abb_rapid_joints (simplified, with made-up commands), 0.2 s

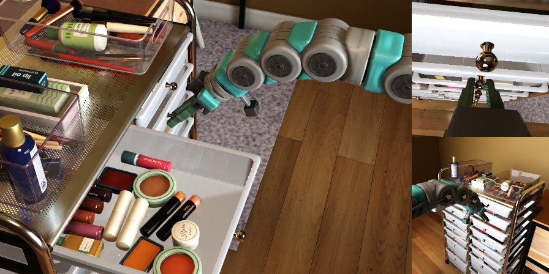R joints 2 9 -1 15 3 17 0, 781 3 751, 64 0 -77, -1 -100 0, 17. Torso joints 185. Camera 452 806 1545, 22 -68 -70, -95 -32 1
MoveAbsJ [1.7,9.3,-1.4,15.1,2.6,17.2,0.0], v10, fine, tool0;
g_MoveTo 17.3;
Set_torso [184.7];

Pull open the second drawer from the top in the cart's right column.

MoveAbsJ [1.7,8.9,-1.4,15.6,2.6,17.0,0.1], v30, fine, tool0;
g_MoveTo 0.0;
